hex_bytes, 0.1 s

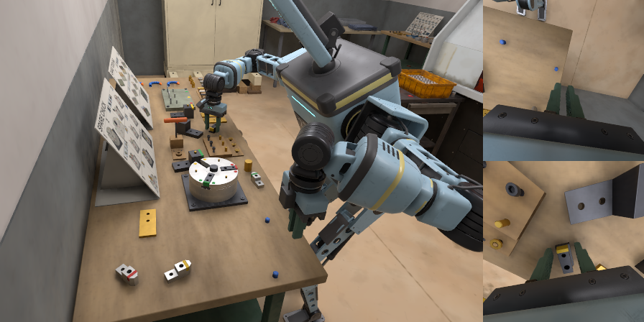R -83 640 1290, -1 100 0, -92 -1 39, 42. L 153 479 502, 1 100 0, 28 0 -96, 12. Base. Camera 661, 4 53 85, 100 -8 0

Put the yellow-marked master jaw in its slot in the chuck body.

800800800800800800DB3800800800800800800E43800800800
